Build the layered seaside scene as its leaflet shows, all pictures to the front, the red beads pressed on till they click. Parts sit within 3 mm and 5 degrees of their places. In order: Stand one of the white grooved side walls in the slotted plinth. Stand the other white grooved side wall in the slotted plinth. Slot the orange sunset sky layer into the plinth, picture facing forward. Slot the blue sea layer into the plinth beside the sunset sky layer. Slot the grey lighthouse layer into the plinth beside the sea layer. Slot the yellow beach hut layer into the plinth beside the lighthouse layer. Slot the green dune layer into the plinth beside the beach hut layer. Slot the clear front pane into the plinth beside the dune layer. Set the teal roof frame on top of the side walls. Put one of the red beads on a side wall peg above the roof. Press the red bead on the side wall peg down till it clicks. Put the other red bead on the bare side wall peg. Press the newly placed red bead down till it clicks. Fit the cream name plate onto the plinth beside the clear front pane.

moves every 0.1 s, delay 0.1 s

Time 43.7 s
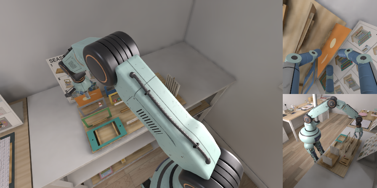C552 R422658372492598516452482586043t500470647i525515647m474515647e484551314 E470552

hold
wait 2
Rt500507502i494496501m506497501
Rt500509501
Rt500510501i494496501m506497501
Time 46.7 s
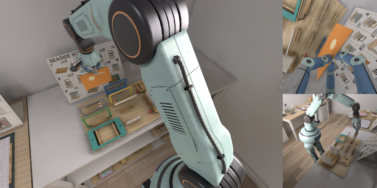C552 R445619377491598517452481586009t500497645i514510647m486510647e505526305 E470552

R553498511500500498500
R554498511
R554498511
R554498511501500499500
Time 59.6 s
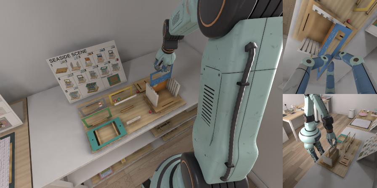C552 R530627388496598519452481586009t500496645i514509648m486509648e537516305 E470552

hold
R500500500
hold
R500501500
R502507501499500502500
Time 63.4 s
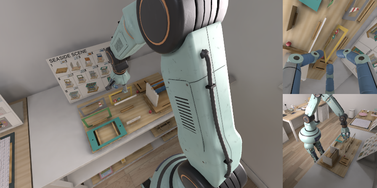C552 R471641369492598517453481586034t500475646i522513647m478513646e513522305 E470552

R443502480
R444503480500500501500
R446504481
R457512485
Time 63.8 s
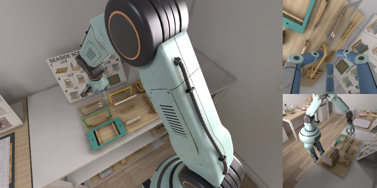C552 R446643360492598516452482586034t500475646i522513647m478513646e501527303 E470552

R469520489
R484522494
R494520498
R499512500
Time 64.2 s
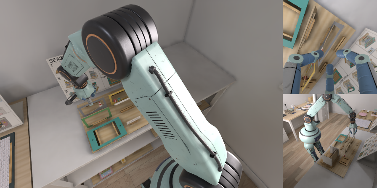C552 R432650355492598516452482586034t500475646i522513647m478513646e491534304 E470552

hold
hold
hold
R501508500t500495500i504502499m496503500
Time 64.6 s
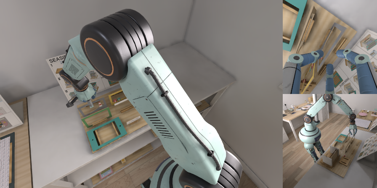C552 R431653355491598516452482586034t500475646i522513647m478513646e490536305 E470552

R501516499i504502499
R500516500i504502500
R500512500m498501500
R500507500
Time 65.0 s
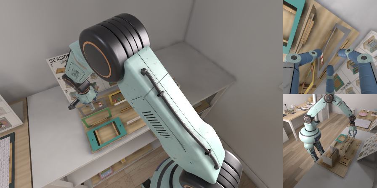C552 R431658355491598516452482586043t500470646i526515646m475515646e489538306 E470552

hold
hold
Rt500509501i493496501m506496501
Rt500508502i494497501
Rt500508502i494497501
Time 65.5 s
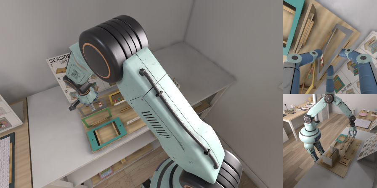C552 R431659355491598516452481586038t500474647i524514647m476514647e488539306 E470552

Rt500511499i492496499m507496500
Rt500513497i493495499m508496499
Rt500514496i494496499
Rt500514496
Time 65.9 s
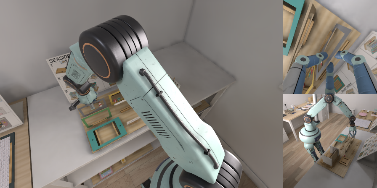C552 R431659355491598516452481586016t500488646i516509647m484509647e488539306 E470552

hold
Rt500512495i498498499m501498499
Rt500514494i497496499m502496500
Rt500515493i496494498m502493499
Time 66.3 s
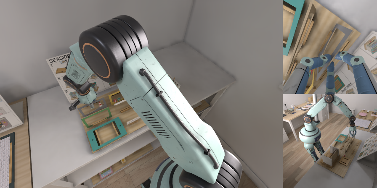C552 R431659355491598516452481586010t500496645i514510647m486511647e488539306 E470552

Rt500515492i496491497m503490498
R501498500t500514490i495487495m503487496
R500491500i495485494m505485494
R500480500
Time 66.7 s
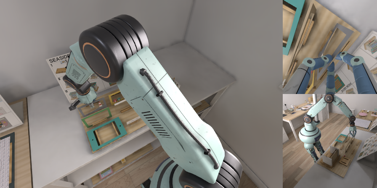C552 R432659355491598516452482586009t500498645i514511647m486511648e488539306 E470552

R500466500
R500454500
R500448500
R501447500
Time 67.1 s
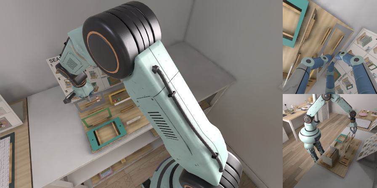C552 R431642355491598516452481586008t500496645i514509647m486509647e493532302 E470552

R504450501
R511456503
R525469508
R540484512
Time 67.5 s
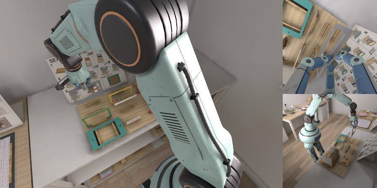C552 R435622356491598517452481586008t500496645i514509647m486509647e501524297 E470552

R548493515500500499500
R550497516
R551498516
R552498516501500498500
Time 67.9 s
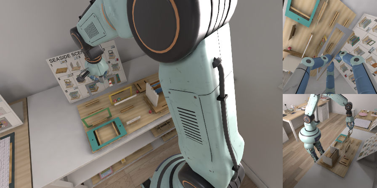C552 R456619362491598516452481586008t500496645i514509647m486509647e512518295 E470552

R552498515
R552498516
R551498516
R551498516501500498500
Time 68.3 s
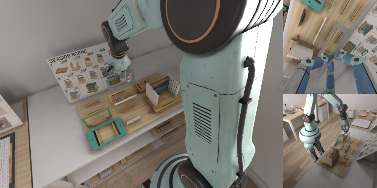C552 R476618368492598517452481586008t500496645i514509647m486509647e522514294 E470552

R551499515
R551498515
R552498515
R552498516500500498500
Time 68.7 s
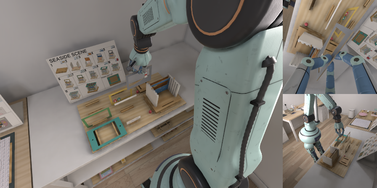C552 R502617376493598518451481585008t500496645i514509647m486509647e530512293 E470552

R551498516501500498500
R551499516501500498500
R545502513
R536506511
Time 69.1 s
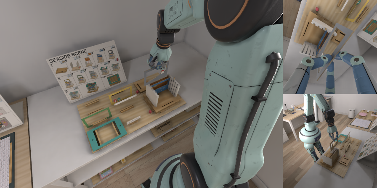C552 R524616382495598518451481585008t500496645i514509647m486509647e535512295 E470552

R523512507
R510515503
R503510501
R501503500501501499500
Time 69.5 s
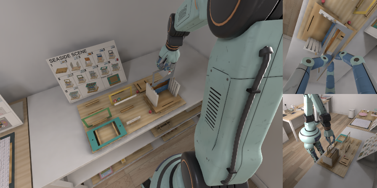C552 R533621385495598518451482585008t500496645i514509647m486509647e538514299 E470552

hold
hold
R499503501500500499500
R498506501500500498500
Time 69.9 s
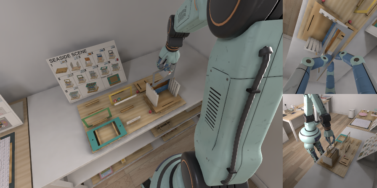C552 R533622385496598519451481585008t500496645i514509647m486509647e538514299 E470552

R499508501
R500509500
R499507499
R498505498
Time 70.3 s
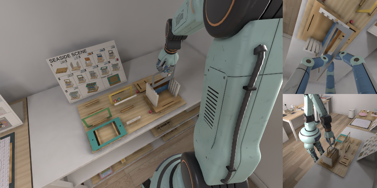C552 R533625385498598519451482585008t500496645i514509647m486509647e537515301 E470552

R499506499
R501508500500500501500
R501506501
hold
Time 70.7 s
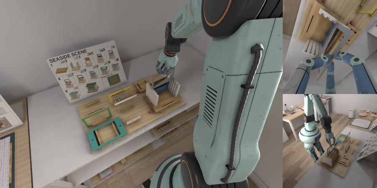C552 R533628385497598519451482585008t500496645i514509647m486509647e537515302 E470552

hold
hold
R501507501499500502500
R503516502498500503500
R504524503498500503500
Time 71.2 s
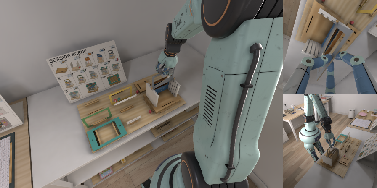C552 R533629385496598519451482585008t500496645i514509647m486509647e538516304 E470552

R503528503499500502500
R501531501499500501500
R500532500
R500529500
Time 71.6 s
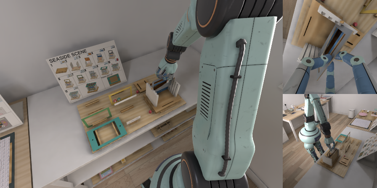C552 R534641386493598516452482586008t500496645i514509647m486509647e538521312 E470552

R500524500
R500518500
R500513500
R500507500
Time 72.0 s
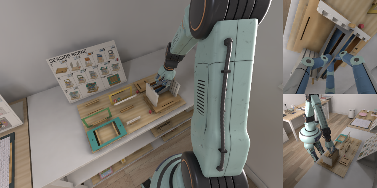C552 R534652386493598516452482586008t500496645i514509647m486509647e538525318 E470552

hold
R500500500i499498500m500497499
Rm501496499
Rt500511493
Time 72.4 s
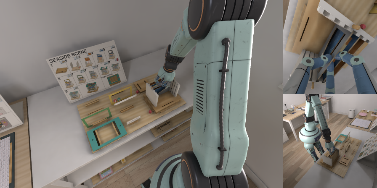C552 R534654386493598516452482586009t500496645i514510647m486510647e538526319 E470552

R500500500t500502498i500497499m501497499
Rt500497501i501498499m499498500
R501500499t500495501i503499499m497499500
R501498499t500494501i505501500m495501500
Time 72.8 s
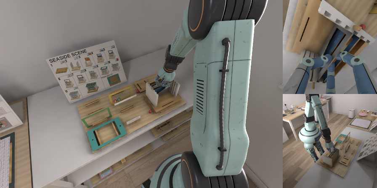C552 R534654386493598516452482586010t500496644i514511647m486511647e538526319 E470552

R500491500t500480501i513505499m487505499
R499482501t500482501i514505499m486505499
R499474501t500487501i513505499m487504499
R498472500i503501500m497500500
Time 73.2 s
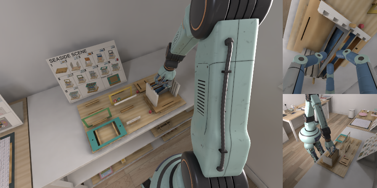C552 R534651385493598516452482586027t500484646i521513647m480513647e538524316 E470552

R490477498i495498500m504498500
R477485496500500500500m507497500
R461494495i495497500m505498500
R448501492
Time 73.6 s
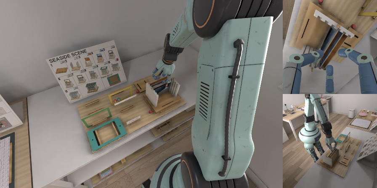C552 R531641385493598516452482586039t500475646i525515646m474514646e536520310 E470552

R443503492500500501500
R441503492
R441504491
R441504491
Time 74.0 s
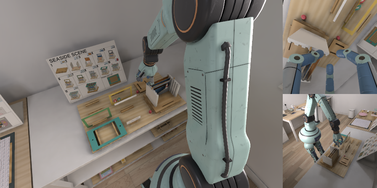C552 R505641382493598517452482586034t500475646i522512646m478513646e527521309 E470552

R441503491
R444505492499500502500
R454513493
R468521495
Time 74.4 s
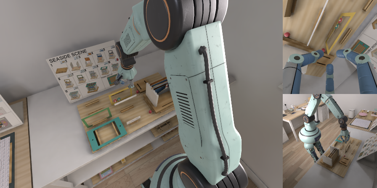C552 R480643378492598516452482586034t500475646i522512646m478513646e516524310 E470552

R483523498
R495520500
R499512500
hold
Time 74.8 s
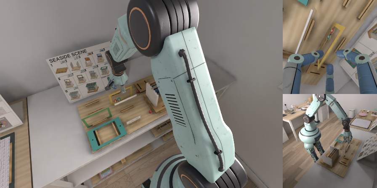C552 R470652377491598516452482586034t500475646i522512646m478513646e510530314 E470552

hold
hold
R501507500t500494500i504503500m496502500
R501515500
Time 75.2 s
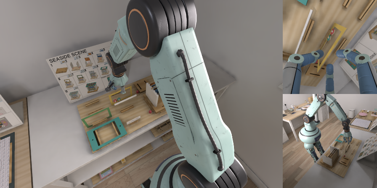C552 R470653377491598516452482586034t500475646i522512646m478513646e509530314 E470552

R500516500500499500500
R500512500m498501500
R500507500
hold
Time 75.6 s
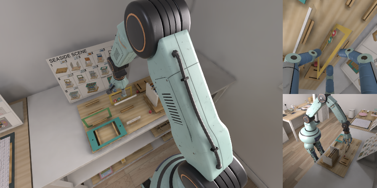C552 R471659377491598516452482586044t500470647i526515646m474515646e508533317 E470552

hold
hold
Rt500507503i494497502m506497502
Rt500508502
Rt500510501i495497501
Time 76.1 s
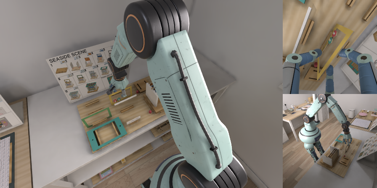C552 R470659377491598516452482586043t500470647i525515647m474515647e507534317 E470552

Rt500514497i492495499m508495499
Rt500514497i492495499m508495499
Rt500514496m507496498
Rt500513496m504498499
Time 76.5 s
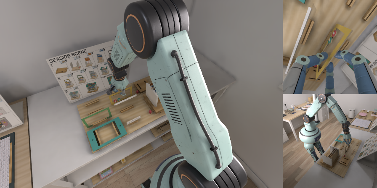C552 R470659377491598516452482586016t500488646i516509647m484509648e507534317 E470552

hold
Rt500512495i498498499m502498499
Rt500514493i497496498m503496498
Rt500515493i497494497m503494498
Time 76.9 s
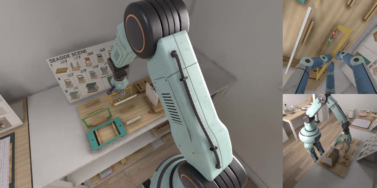C552 R470659377491598516452482586010t500496645i514510648m486510647e507534317 E470552

Rt500515492i496491496m504491497
R500499499t500515491i496488495m504488496
R500491500t500514490i495486495m505485495
R500481500
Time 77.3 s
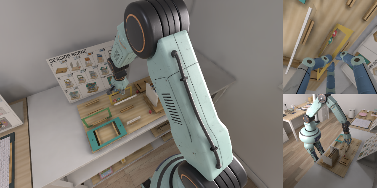C552 R471659377491598516452482586009t500498645i514511647m486511647e508533317 E470552

R500468500
R500457500
R500450500
R501449500
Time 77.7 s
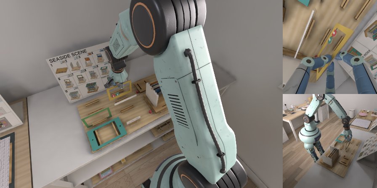C552 R470646377491598516452482586009t500497645i514510647m486510647e511527311 E470552

R503450500
R508454501
R521466502500500499500
R535480503
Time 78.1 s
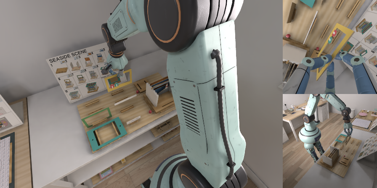C552 R473622377491598516452481585009t500497645i514510647m486510647e518519303 E470552

R546490503501500499500
R550495504
R552497504501501498500
R551497504
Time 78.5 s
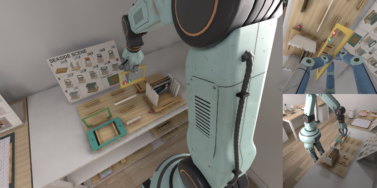C552 R493618378492598517452481585009t500497645i514510647m486510647e526515298 E470552

R552497504500500498500
R552497503500500498500
R552497504501500498500
R551498504501500498500
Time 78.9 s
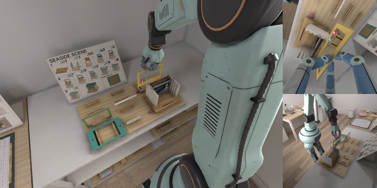C552 R516617380494598518451481585009t500497645i514510647m486510647e533512294 E470552

R545501503
R535506502500500498500
R522512502
R510514501
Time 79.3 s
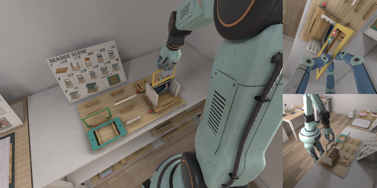C552 R533618381495598518451481585009t500497645i514510647m486510647e538512294 E470552

R502510500
hold
R500500500
hold
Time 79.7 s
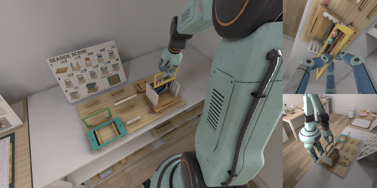C552 R535622381496598518451482585009t500497645i514510647m486510647e539512296 E470552

hold
hold
R499503501501500499500
R499507501501499499500
R500509500
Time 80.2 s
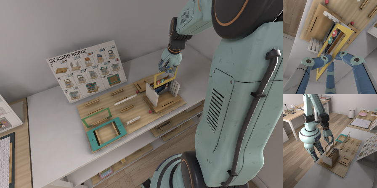C552 R535623381497598519450482585009t500497645i514510647m486510647e538513297 E470552

R500508500
R499506500
R498505499
R499507499
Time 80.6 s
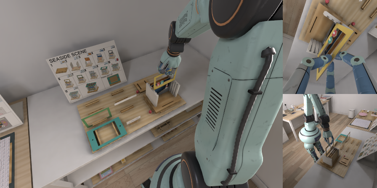C552 R535626381497598519450482585009t500497645i514510647m486510647e538513298 E470552

R501508500500500501500
R501506501
hold
hold
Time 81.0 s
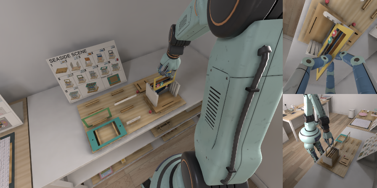C552 R535629381496598519450481585009t500497645i514510647m486510647e538514300 E470552

hold
R501507500499500501500
R503516501498500503500
R503524502498500503500
R502528503499500502500
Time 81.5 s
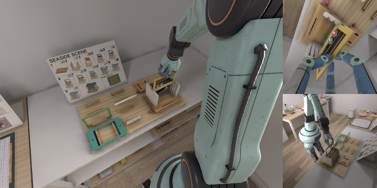C552 R536632381494598518451482585009t500497645i514510647m486510647e539515303 E470552

R501532501
R501532500500500501500
R500528500
R500523500
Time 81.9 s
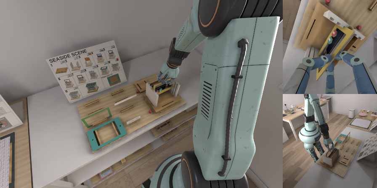C552 R536644382492598517451482585009t500497645i514510647m486510647e539520311 E470552

R500518500
R500513500
R500507500
hold
